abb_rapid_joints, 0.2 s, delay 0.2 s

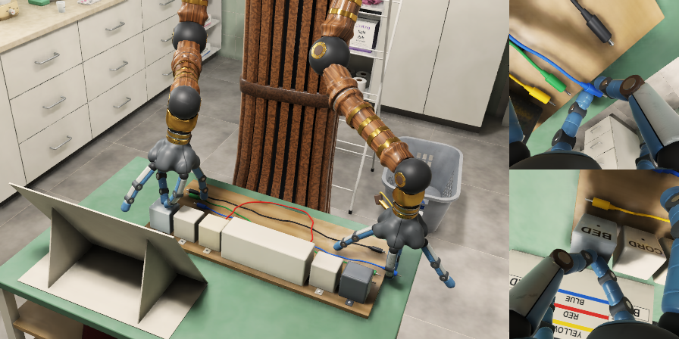R joints 27 12 -48 87 -2 -89 -30, 636 -163 956, 16 -14 -98, 63 77 0, 0, tips 0 -7 179, 115 0 176, 0 7 178, -116 0 177. L joints -25 32 80 67 -33 -75 -54, 614 441 878, 1 1 -100, -99 16 -1, 10, tips 0 14 180, 145 0 158, 0 -15 181, -142 0 161. Torso joints 695. Camera 1743 361 1854, -81 -21 -55, -28 96 5
T_ROB_R: MoveAbsJ [27.0,11.9,-47.8,86.6,-1.7,-88.7,-30.0], vmax, fine, tool0;
T_ROB_R: g_MoveTo 0.0;
T_ROB_R: Set_thumb [0.0,-7.5,178.7];
T_ROB_R: Set_index [115.5,0.0,176.5];
T_ROB_R: Set_middle [0.2,7.0,178.5];
T_ROB_R: Set_ring [-115.9,0.0,177.1];
T_ROB_L: MoveAbsJ [-24.7,31.8,79.9,67.1,-32.6,-75.0,-53.5], vmax, fine, tool0;
T_ROB_L: g_MoveTo 9.6;
T_ROB_L: Set_thumb [0.0,14.1,180.0];
T_ROB_L: Set_index [145.4,0.0,157.7];
T_ROB_L: Set_middle [0.1,-15.2,180.7];
T_ROB_L: Set_ring [-142.0,0.1,161.2];
Set_torso [694.5];

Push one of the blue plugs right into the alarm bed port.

T_ROB_R: MoveAbsJ [26.9,11.8,-47.9,85.1,-1.5,-86.9,-29.8], vmax, fine, tool0;
T_ROB_R: Set_thumb [0.0,-0.9,175.4];
T_ROB_R: Set_index [115.1,0.0,176.7];
T_ROB_R: Set_middle [0.1,-2.5,173.4];
T_ROB_R: Set_ring [-115.7,0.0,177.1];
T_ROB_L: MoveAbsJ [-25.5,31.7,79.8,68.3,-32.7,-75.5,-53.2], vmax, fine, tool0;
T_ROB_L: g_MoveTo 0.0;
T_ROB_L: Set_thumb [0.0,-13.5,159.5];
T_ROB_L: Set_index [136.5,0.0,164.9];
T_ROB_L: Set_middle [0.2,24.3,148.1];
T_ROB_L: Set_ring [-134.3,0.1,167.6];
Set_torso [693.5];
